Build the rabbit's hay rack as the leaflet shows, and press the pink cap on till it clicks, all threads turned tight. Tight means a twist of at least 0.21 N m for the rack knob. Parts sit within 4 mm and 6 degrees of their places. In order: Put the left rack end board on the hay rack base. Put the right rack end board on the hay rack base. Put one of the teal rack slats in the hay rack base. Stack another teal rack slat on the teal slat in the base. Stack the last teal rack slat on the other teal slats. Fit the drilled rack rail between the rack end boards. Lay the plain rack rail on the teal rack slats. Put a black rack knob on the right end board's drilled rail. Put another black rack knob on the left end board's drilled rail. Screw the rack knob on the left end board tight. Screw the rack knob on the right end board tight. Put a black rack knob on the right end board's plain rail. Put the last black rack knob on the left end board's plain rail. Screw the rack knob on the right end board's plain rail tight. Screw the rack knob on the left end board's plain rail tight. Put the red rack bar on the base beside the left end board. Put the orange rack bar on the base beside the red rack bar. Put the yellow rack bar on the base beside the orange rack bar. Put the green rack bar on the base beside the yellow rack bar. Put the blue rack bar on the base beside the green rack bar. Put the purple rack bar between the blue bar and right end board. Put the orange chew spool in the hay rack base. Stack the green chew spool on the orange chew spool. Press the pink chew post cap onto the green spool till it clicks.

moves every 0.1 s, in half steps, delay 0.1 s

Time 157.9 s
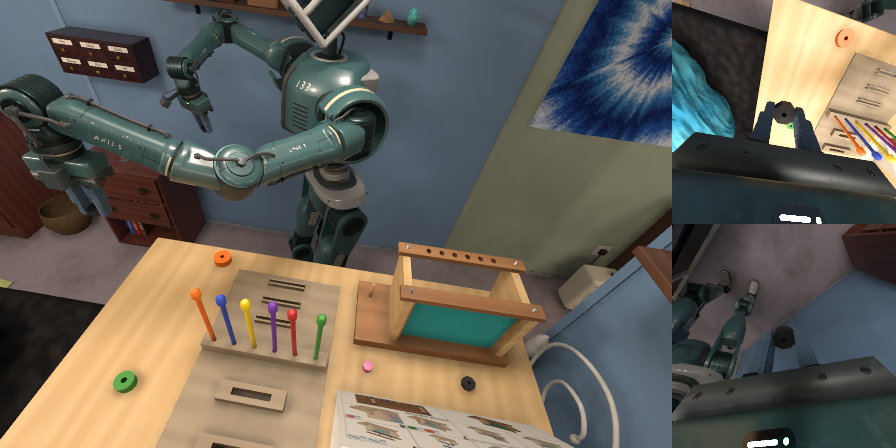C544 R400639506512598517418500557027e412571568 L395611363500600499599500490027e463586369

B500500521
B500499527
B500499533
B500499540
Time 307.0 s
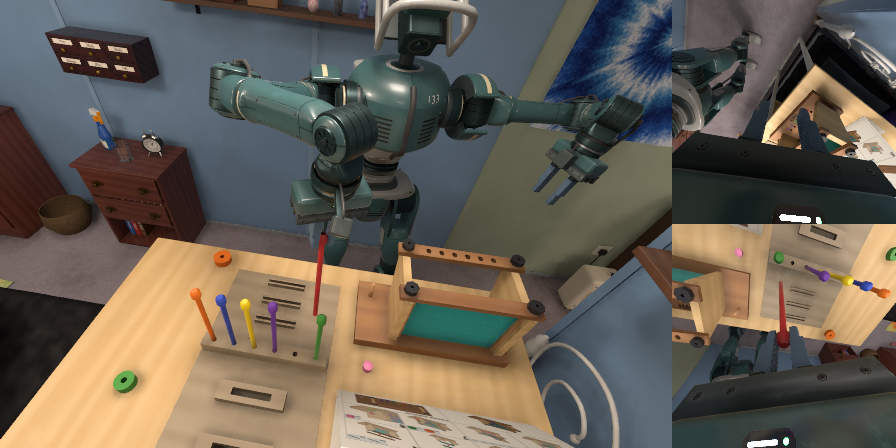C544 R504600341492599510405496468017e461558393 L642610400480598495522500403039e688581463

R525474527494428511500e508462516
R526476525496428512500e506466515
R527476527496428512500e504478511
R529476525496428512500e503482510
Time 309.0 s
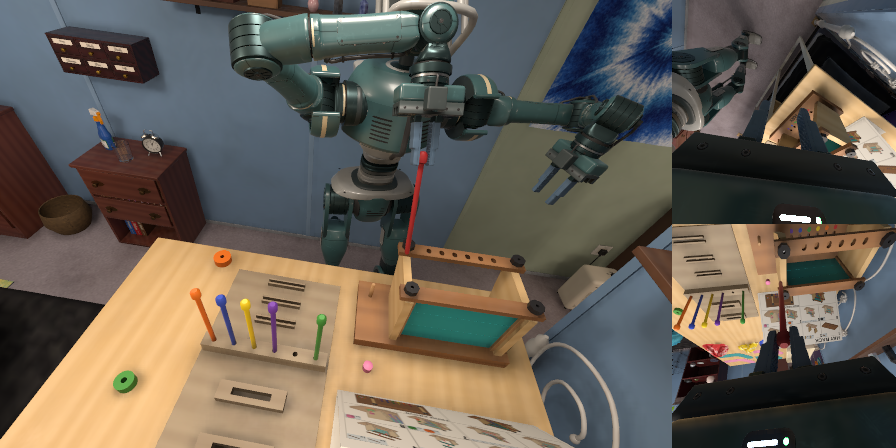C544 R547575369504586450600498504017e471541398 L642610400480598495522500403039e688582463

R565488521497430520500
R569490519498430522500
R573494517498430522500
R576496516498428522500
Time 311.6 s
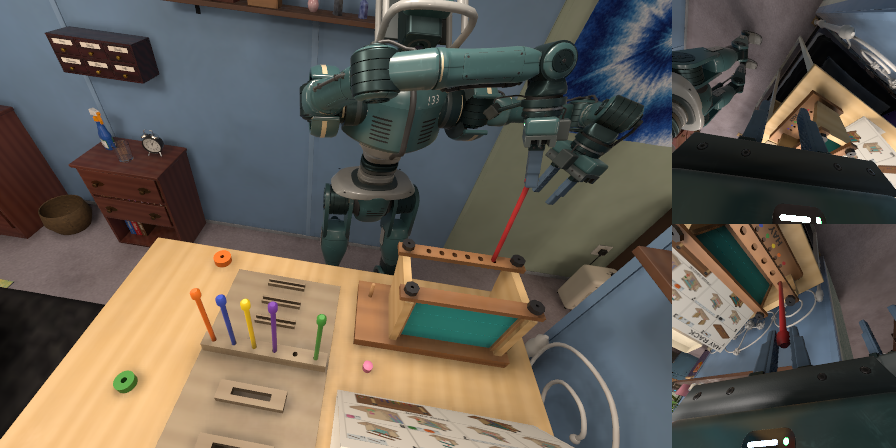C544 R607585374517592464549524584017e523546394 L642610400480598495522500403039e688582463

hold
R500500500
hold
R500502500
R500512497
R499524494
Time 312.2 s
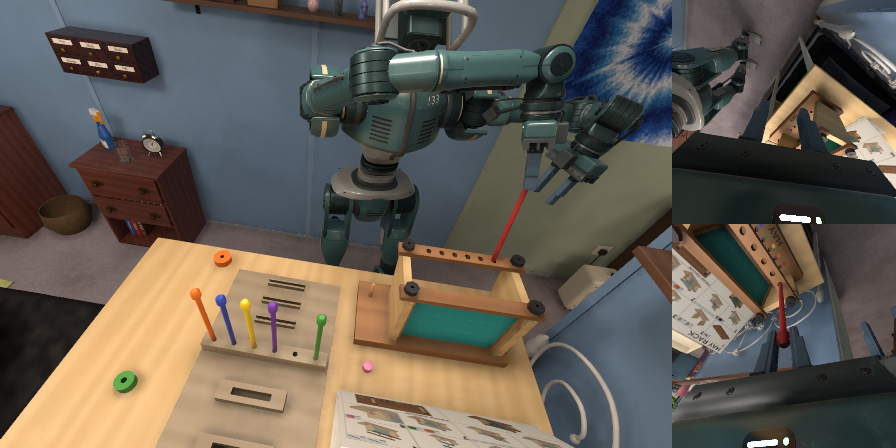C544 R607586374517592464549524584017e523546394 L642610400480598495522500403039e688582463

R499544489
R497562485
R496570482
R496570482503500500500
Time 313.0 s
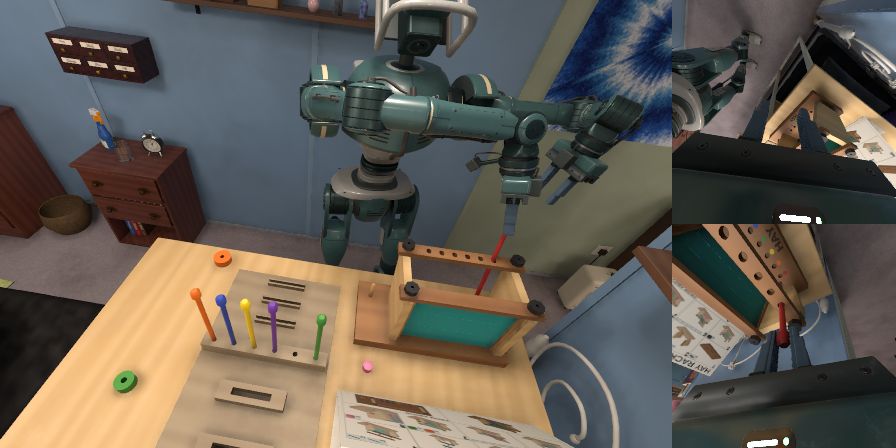C544 R606614367517592466549523584017e521558387 L642610400480598495522500403039e688582463

R499550489
R498532493
R500514497
hold
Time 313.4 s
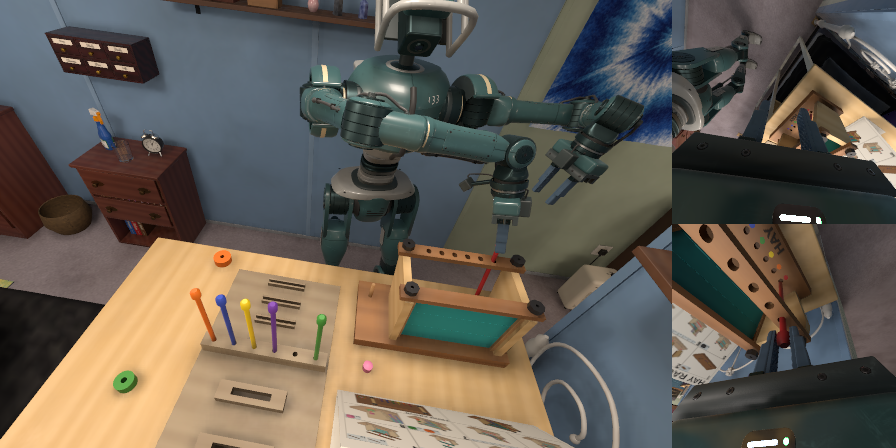C544 R605624365517592466549523584017e521564385 L642610400480598495522500403039e688582463

hold
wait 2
R500504497503500500500
R500510497
R498514496
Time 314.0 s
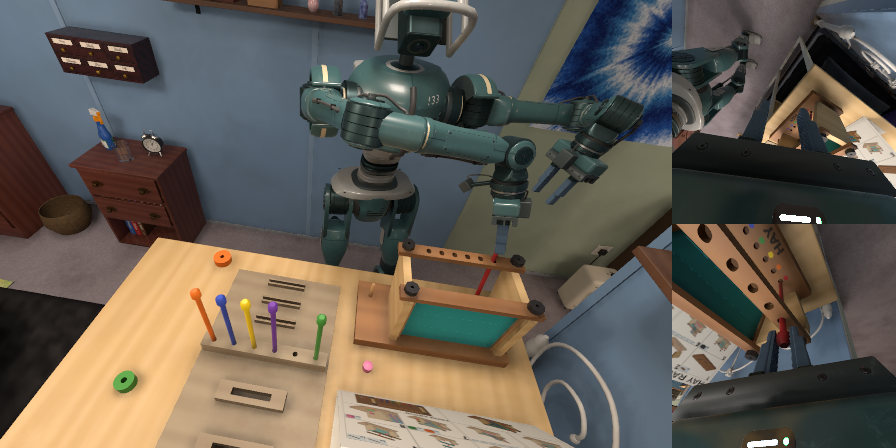C544 R605624365517593466549522585017e521564385 L642610400480598495522500403039e688582463

R498516496
R500516497
R500514497
R500508497
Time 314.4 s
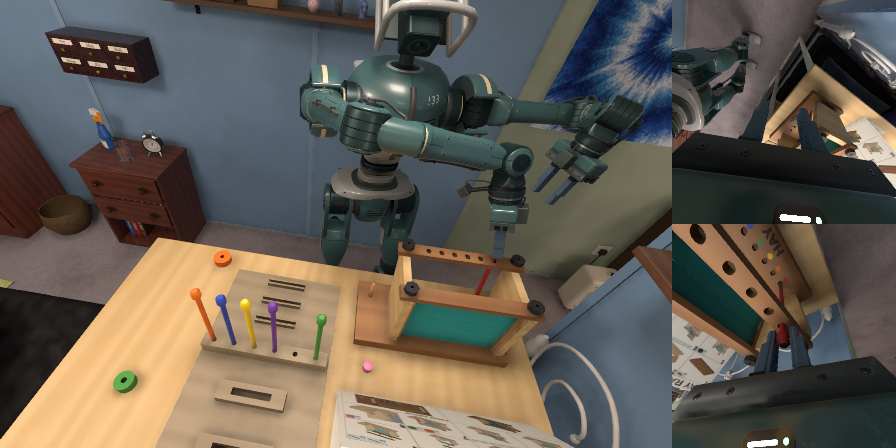C544 R605627364517593467549521585017e521566385 L642610400480598495522500403039e688582463

hold
R500500500
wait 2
R500504500
R500506500
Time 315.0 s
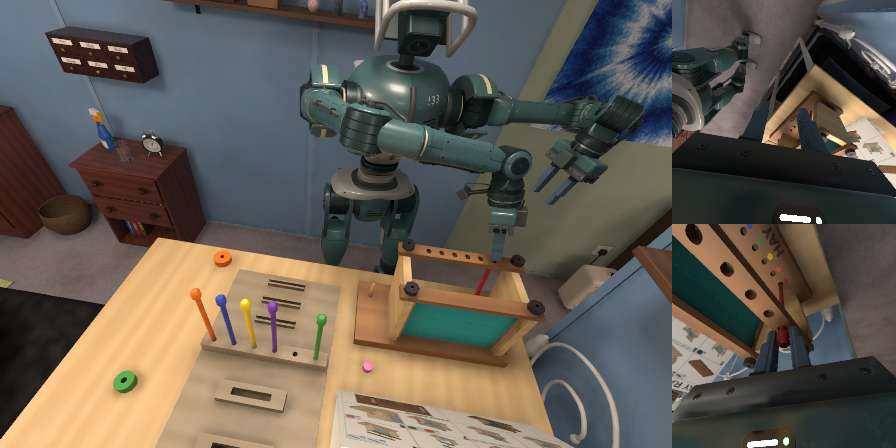C544 R605628364517593467549521585017e521567384 L642610400480598495522500403039e688582463

R501506498
R500506497
hold
hold
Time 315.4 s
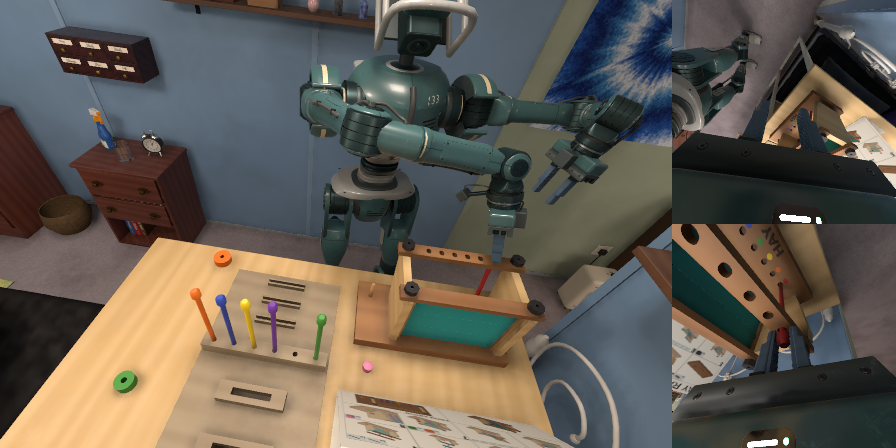C544 R605629363518593467549521585017e521567384 L642610400480598495522500403039e688582463

hold
R498504499500500500510
hold
hold
hold
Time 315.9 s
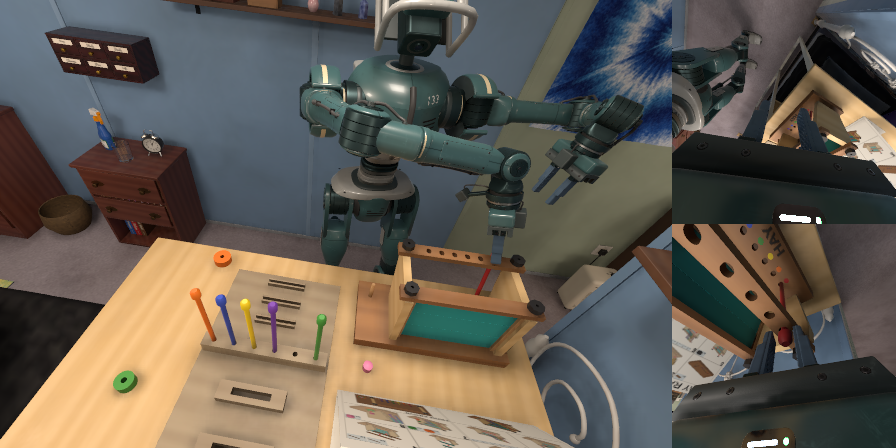C544 R605629363518593467549521585026e521567384 L642610400480598495522500403039e688582463

R500498503 L500500500
R501486506
R502470507
R500454510
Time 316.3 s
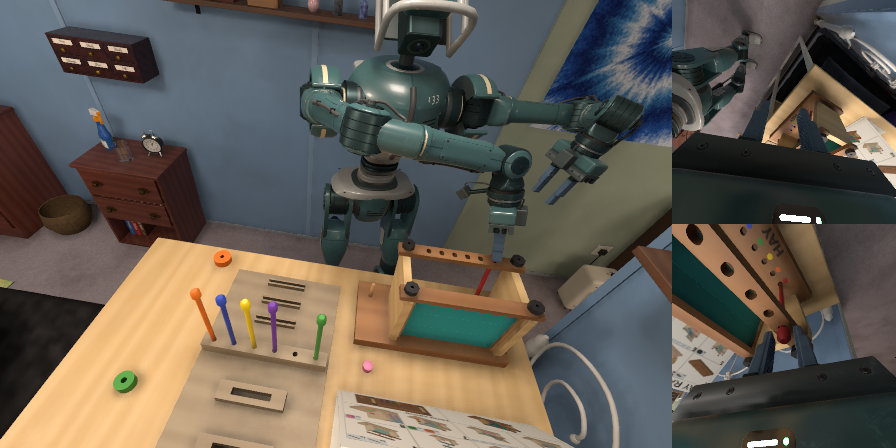C544 R605627364517593467549521585027e521567384 L642610400480598495522500403039e688582463

R489450507501504498500
R472452503504514498500
R448460498505522497500
R425466492507528495500
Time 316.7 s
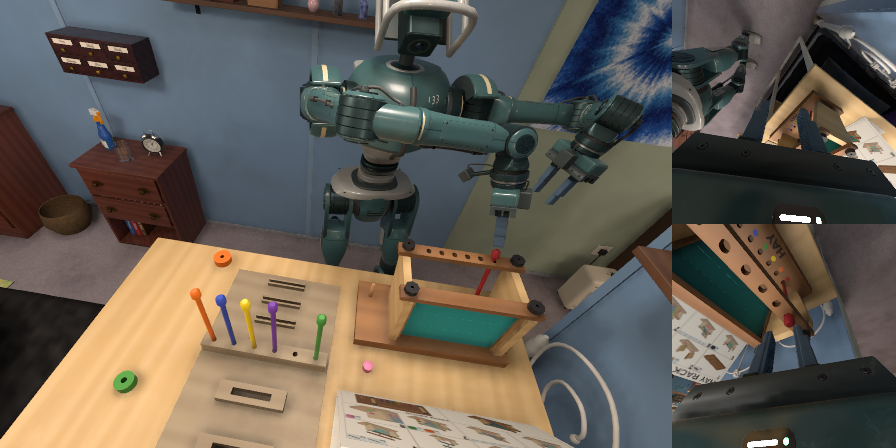C544 R601617365516593467555519582027e518561385 L642610400480598495522500403039e688582463

R407474486507530495500
R397482483507530495500
R394488480508528496500e406488500
R395492479507526498500
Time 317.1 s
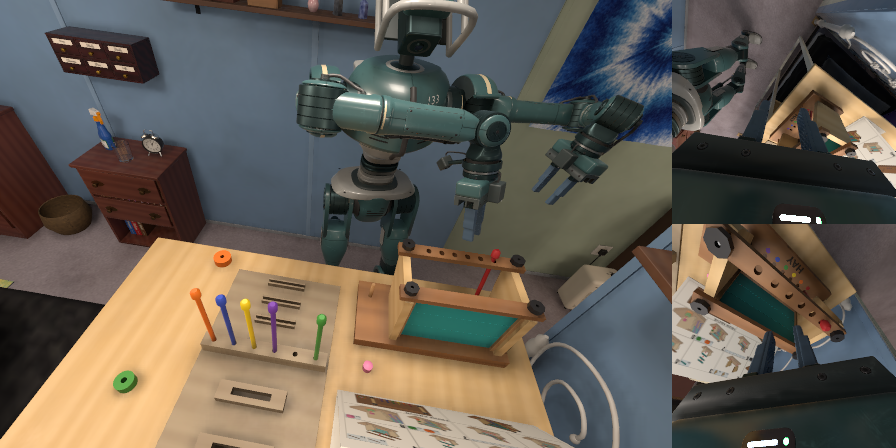C544 R583612362513594468570514570027e501557383 L642610400480598495522500403039e688582463

R395496479505526497500
R395498479504524498500
R393500477504522498500
R396502477504522498500
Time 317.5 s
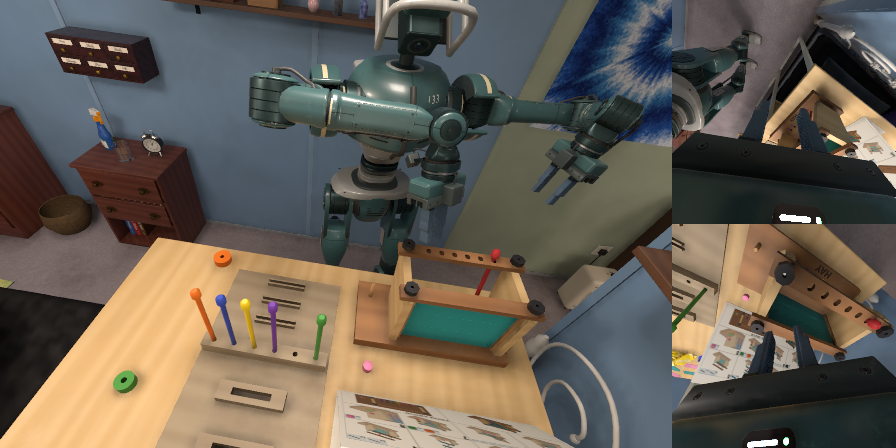C544 R557610357510595470584509553027e480557385 L642610400480598495522500403039e688581463

R396502477504524498500e418510530
R396502477504522498500e424508535
R395502479503520500500
R395504479503520500500
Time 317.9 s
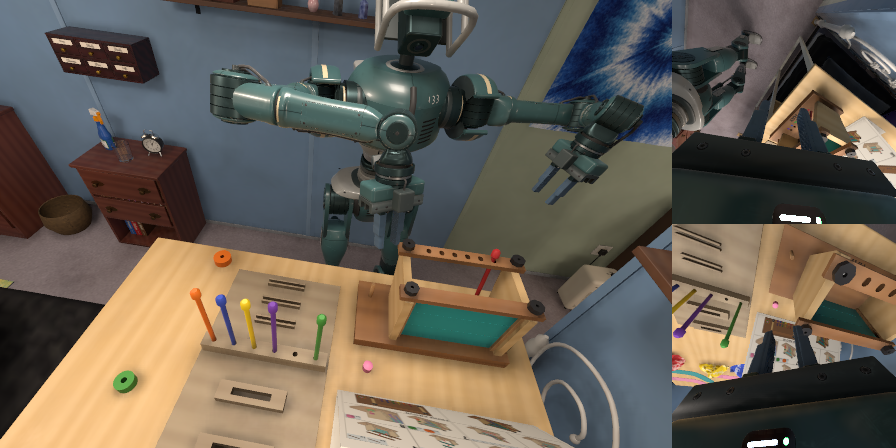C544 R533611352506596471592505538027e461560392 L642610400480598495522500403039e688582463

R396504477502522497500
R396506477502522497500
R394506476503520500500
R396506477502518501500e454514543
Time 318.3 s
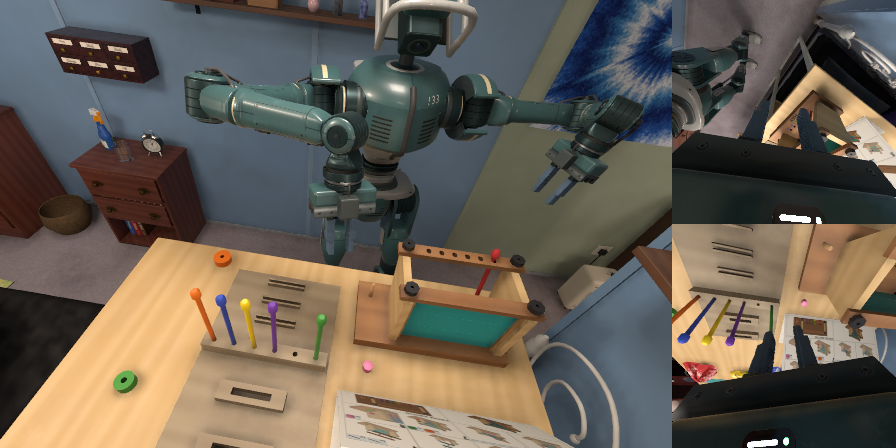C544 R510612347504596472597503523027e446565401 L642610400480598495522500403039e688582463

R393504477501520498500
R393504477501520498500
R396504477501520498500
R399504477501520498500
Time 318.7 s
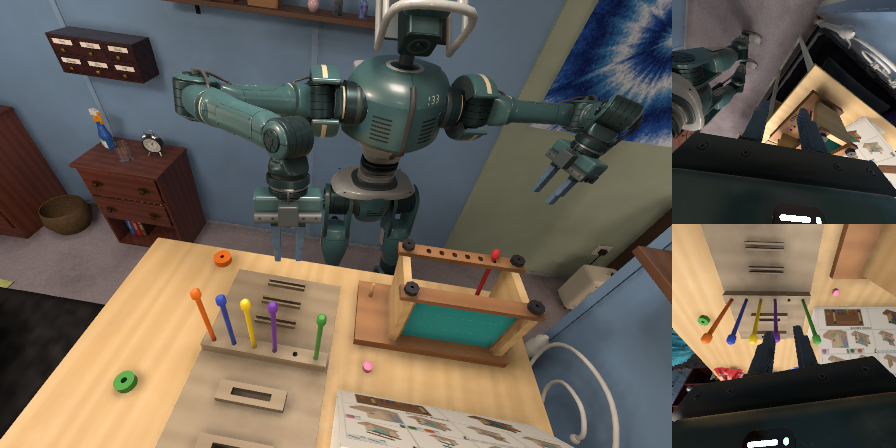C544 R486613342501596473600502509027e436569410 L642610400480598495522500403039e688582463

R396504477500518500500
R395504479500518500500
R399504479500518500500e487506520
R408502481500516500500e492500514
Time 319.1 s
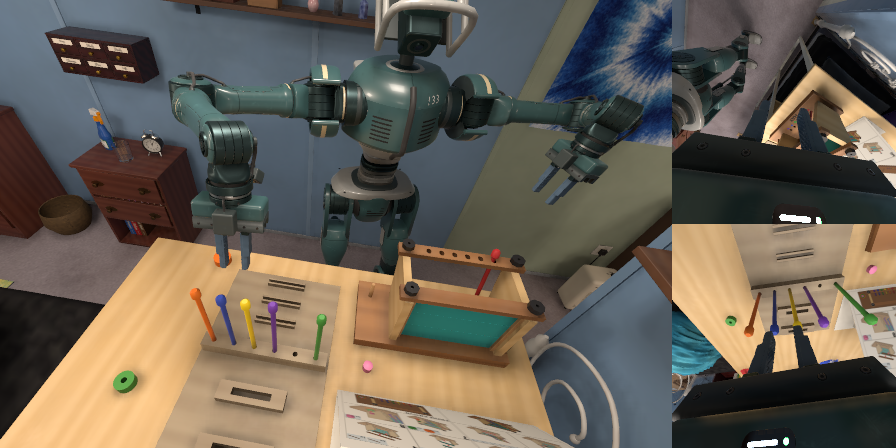C544 R463614337498596474600500494027e431573417 L642610400480598495522500403039e688582463

R426500485500512500500
R452500490500508500500
R474500495500506500500
hold
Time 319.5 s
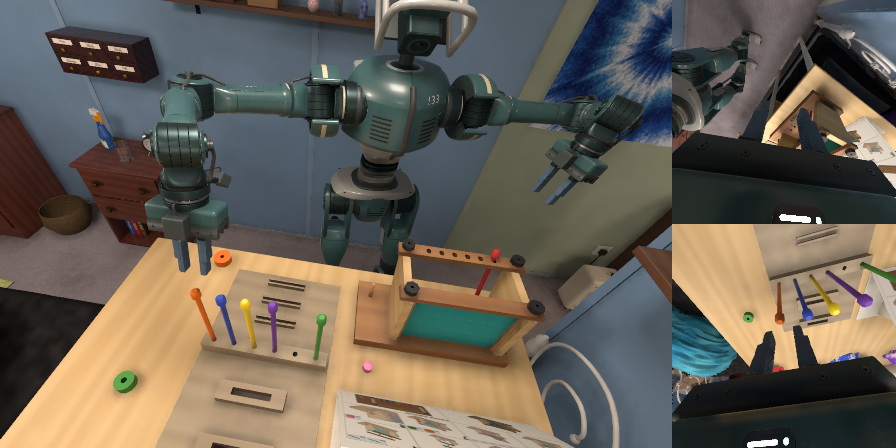C544 R449614334497597474599500486027e430573419 L642610400480598495522500403039e688581463

hold
hold
R500500500
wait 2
R498512499500500500507
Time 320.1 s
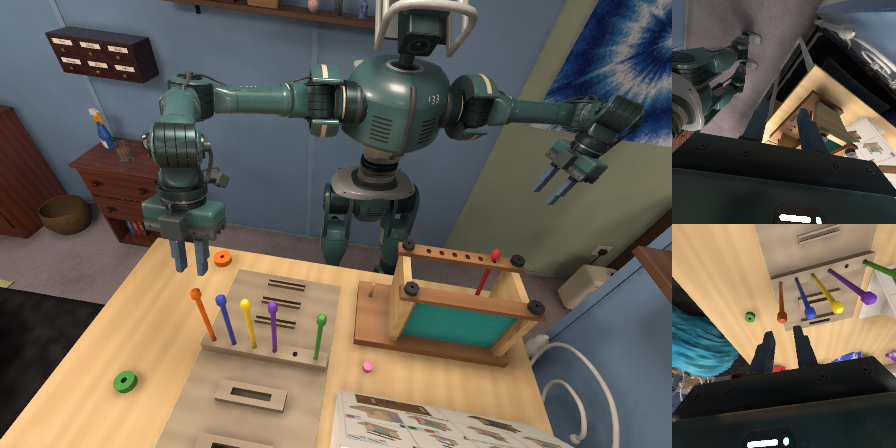C544 R449614334496597474599500485027e430574419 L642610400480598495522500403039e688581463

R498524496
R498540493
R496552492
R496554489
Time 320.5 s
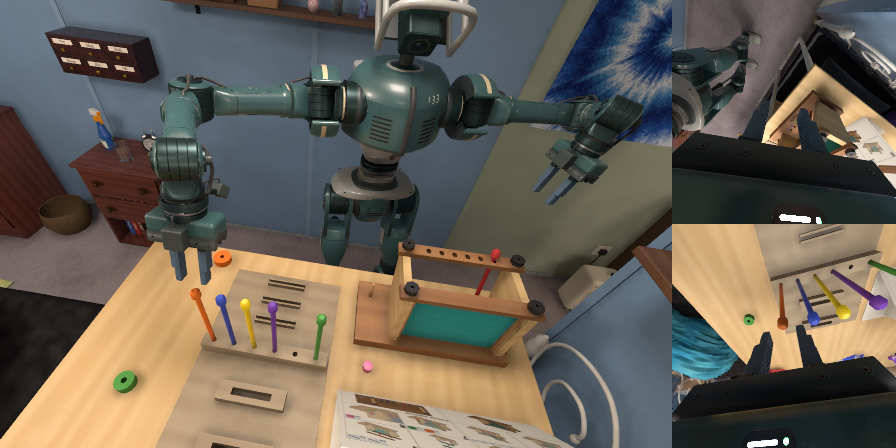C544 R448621333496597474599500485034e430575419 L642610400480598495522500403039e688581463

R497548488
R500536490
R499522494
R500512497
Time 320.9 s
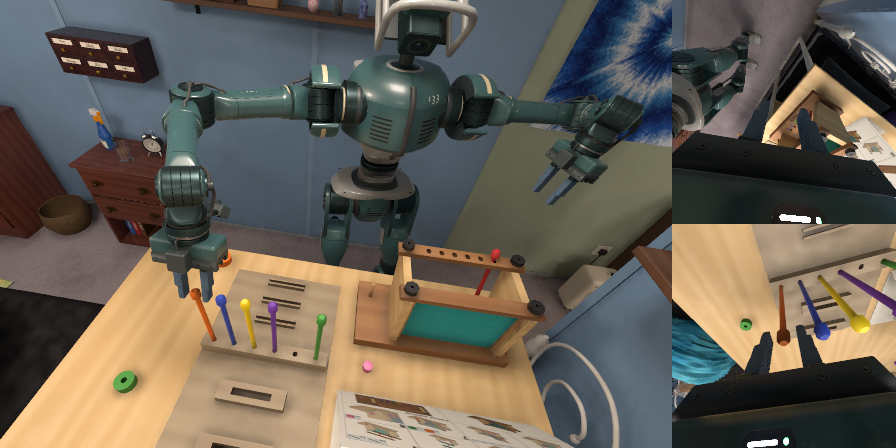C544 R448630331496597474599500485034e430578417 L642610400480598495522500403039e688581463

hold
R500500500
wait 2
R500498500500500500466
hold
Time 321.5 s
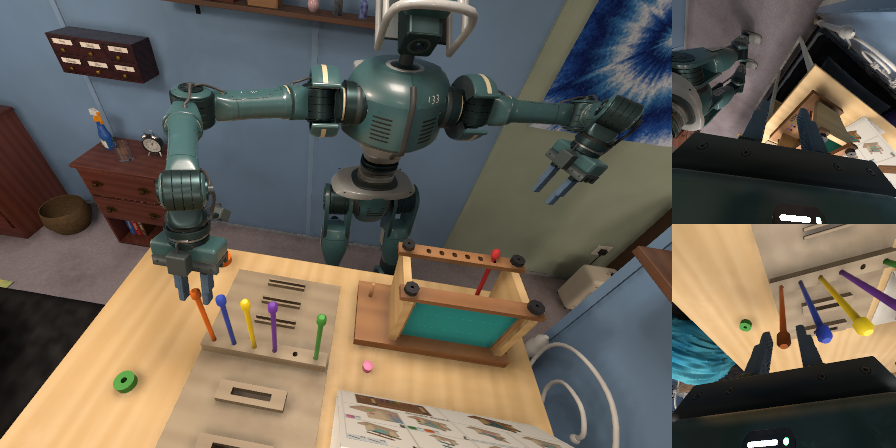C544 R448631330496597474599500485033e430578417 L642610400480598495522500403039e688581463

R500500500
hold
hold
hold
R500494500
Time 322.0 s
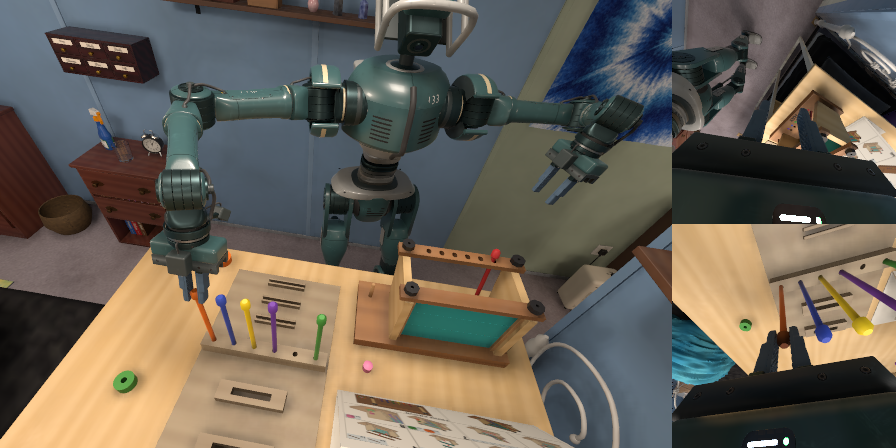C544 R448631330496597474599500485017e430578417 L642610400480598495522500403039e688581463

R500482500
R500468500
R500456500
R503446502502500501500
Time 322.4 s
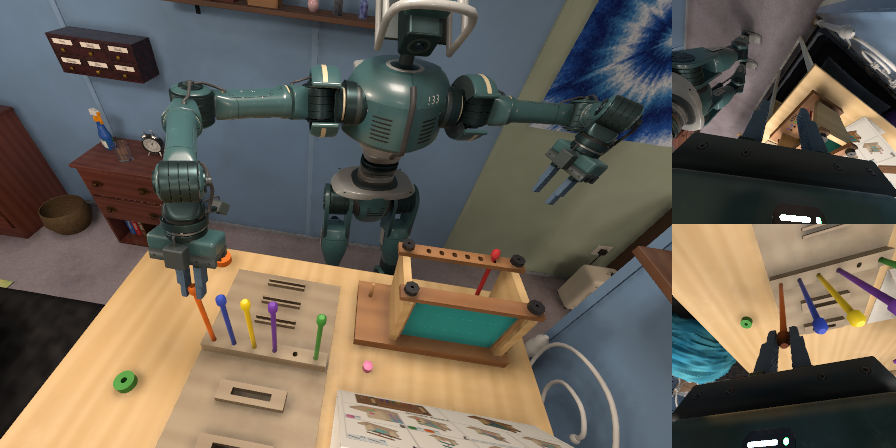C544 R447627330496597474599500485017e430577417 L642610400480598495522500403039e688581463

R508440506502500504500e507476495
R523438513504500508500e508472496
R543436523504500511500e509472495
R559436531505500514500
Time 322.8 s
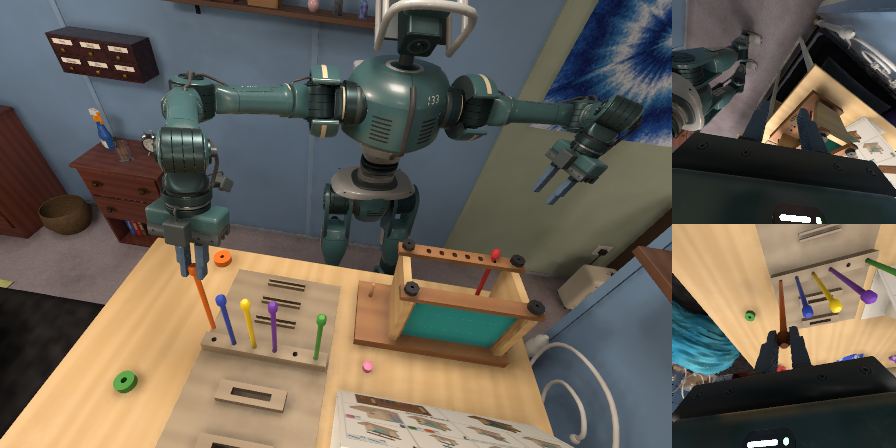C544 R450615332493597476599503485017e431572416 L642610400480598495522500403039e688582463

R573440537503500512500
R580448537503494510500
R587452535502486507500
R591458533502480504500
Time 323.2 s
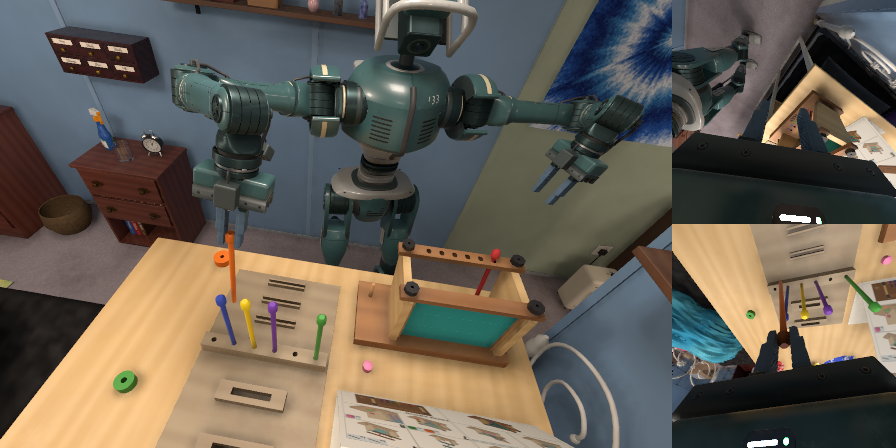C544 R467600341484596477598514489017e435566414 L642610400480598495522500403039e688582463

R594460533502476504500
R595464531502472504500e529466479
R596466530500472503500e533462480
R597468528499472502500
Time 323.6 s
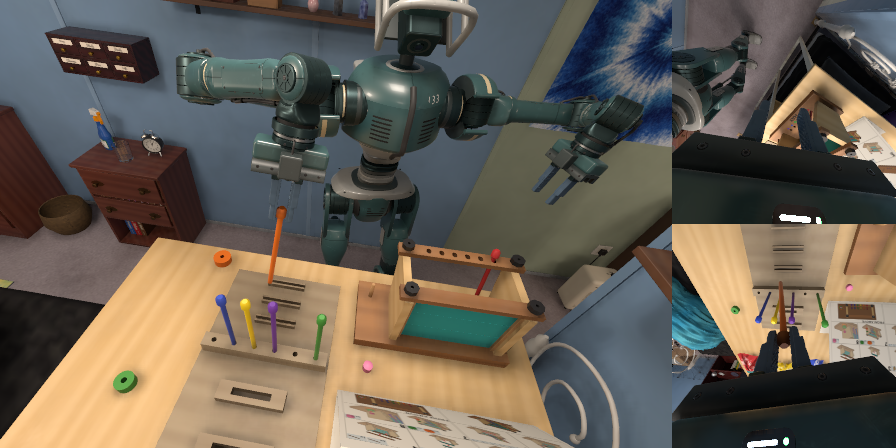C544 R488591348485596475598517508017e440560409 L642609400480598495522500403039e688581463

R599470527500472500500
R599472527500470500500
R600474525498470499500
R600474525498472499500
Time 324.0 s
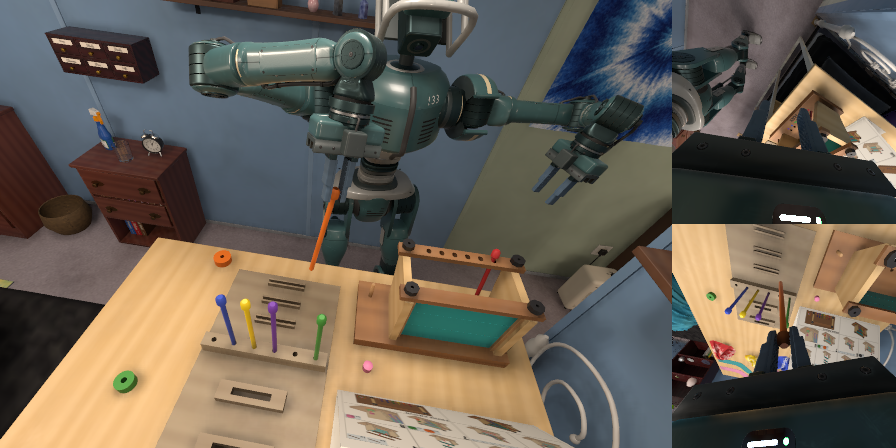C544 R510585354490595472594518529017e450553403 L642610400480598495522500403039e688582463

R603476525498472499500e558468477
R604478523498472499500e562468480
R604480523497472498500e563474481
R603484525497472498500e566480481
